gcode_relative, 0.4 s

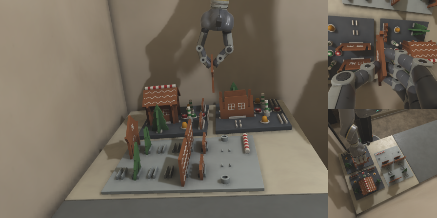R 559 -284 240, 21 -2 -98, 97 -11 21, 3, tips 0 -15 175, 30 11 178, 0 11 178, -30 12 178. Base. Camera 650 856 446, 9 -95 -30, -99 -5 -13

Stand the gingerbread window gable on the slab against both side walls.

G91 G1 X-31.2 Y-36.0 Z-26.4 A0.0 B0.0 C0.0 S0.0
